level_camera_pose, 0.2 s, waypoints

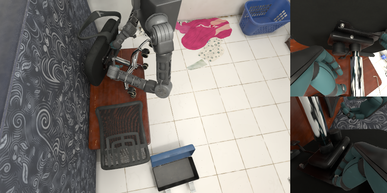R -257 1149 863, -67 63 39, -36 19 -92, 0, tips 15 38 124, 16 57 125, 6 44 71, -10 40 63. L -190 1173 675, 53 62 58, 82 -55 -17, 22, tips 15 -29 124, 21 -66 126, 4 -66 125, -12 -66 122. Base. Camera 1839, 1 94 34, 100 -1 0
R436787466433563539464519408000t500500500i500500500m500500500r500500500 L453793419553562558582445483022t500500500i500500500m500500500r500500500 B500500500

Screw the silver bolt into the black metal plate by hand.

R435787466427564522465493406001t501510496i502489496m500500499r500500498 L452793419t500501499
